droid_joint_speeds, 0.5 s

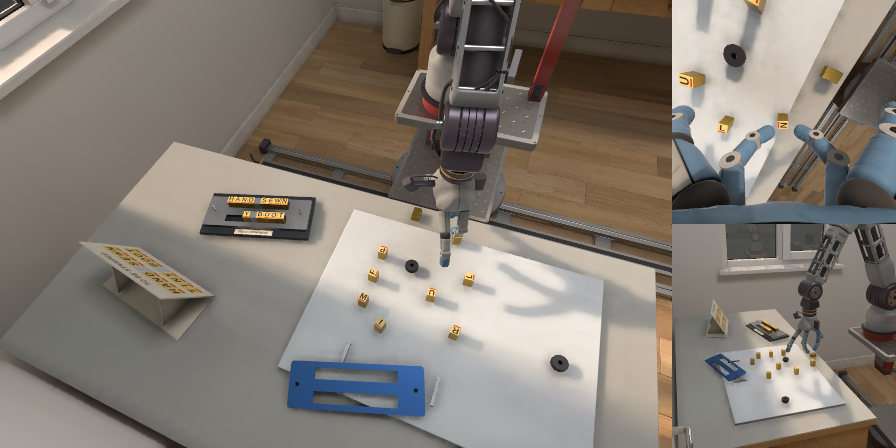R joints -11 22 130 -1 29 167, 689 75 83, -1 -1 -100, -91 -41 1, 126, tips 18 -98 131, 18 104 128, -18 20 147, -18 -20 147. Torso joints 386. Camera 1184 109 758, -50 -29 -82, -39 92 -8

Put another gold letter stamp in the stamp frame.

[-0.08, 0.09, 0.02, 0.00, -0.12, 0.07, 0.00, 0.000, 0.000, 0.000, 0.000, 0.000, 0.000, 0.000, 0.000, 0.000, 0.000, 0.000, 0.000, 0.000]
